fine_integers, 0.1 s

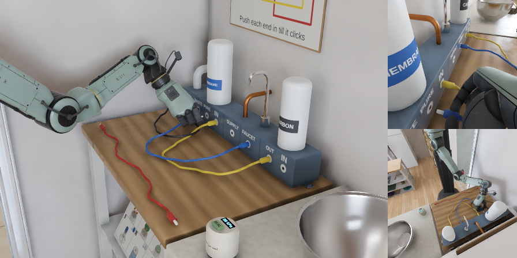R 666 434 889, 41 35 -84, 40 -90 -18, 1, tips 23 40 129, 25 67 131, 8 54 75, -14 52 67. Base. Camera 568 -889 1465, 6 91 -41, 100 -7 0
66621,43359,88905,-27266,-5168,-6978,91,2286,4047,12857,2456,6680,13078,842,5417,7515,-1362,5203,6667,0,0,0

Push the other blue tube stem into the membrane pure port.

67184,43590,88955,-27263,-5126,-7020,0,2565,5885,11938,2862,4960,12040,845,5355,7507,-1362,5229,6650,13,0,3
